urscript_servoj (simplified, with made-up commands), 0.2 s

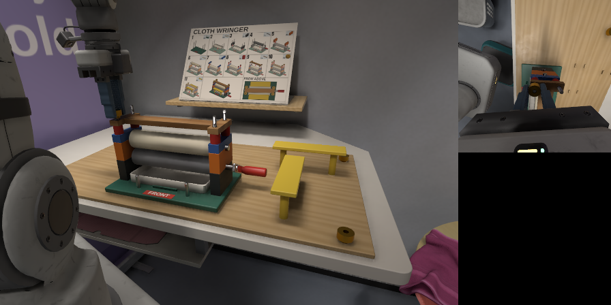R joints -44 -1 122 0 59 107, 323 254 185, 0 -1 -100, 89 46 0, 24. Torso joints 380. Camera 41 -282 299, 73 58 -36, 62 -79 -2
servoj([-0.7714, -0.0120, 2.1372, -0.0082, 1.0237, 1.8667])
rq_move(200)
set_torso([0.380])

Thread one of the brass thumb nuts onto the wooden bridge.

servoj([-0.7747, -0.0144, 2.1414, -0.0139, 1.0168, 2.3965])
rq_move(222)
